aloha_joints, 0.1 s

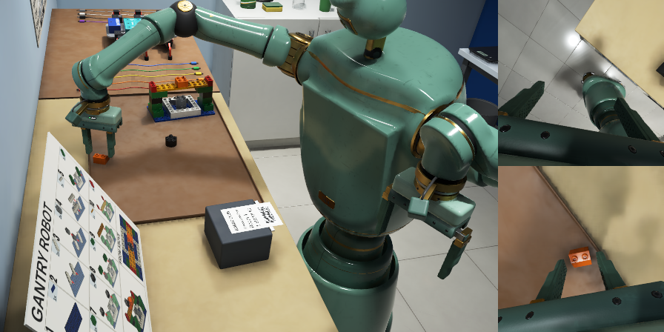R joints -58 132 53 73 134 -85 -4, 599 -396 858, 1 1 -100, 73 -68 0, 48. L joints 166 79 -124 128 164 -133 103, 360 355 1038, 0 0 -100, 9 -100 0, 110. Torso joints 217. Base. Camera 943 635 1563, -52 -64 -57, -81 58 9
[2.899, 1.382, -2.167, 2.230, 2.864, -2.321, 1.796, 1.00, -1.019, 2.302, 0.931, 1.276, 2.337, -1.481, -0.074, 0.43, 0.217, 0.000, 0.000, 0.000]

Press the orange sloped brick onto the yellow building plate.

[2.897, 1.382, -2.167, 2.231, 2.862, -2.320, 1.795, 1.00, -1.036, 2.302, 0.927, 1.275, 2.324, -1.454, -0.085, 0.43, 0.217, 0.000, 0.000, 0.000]
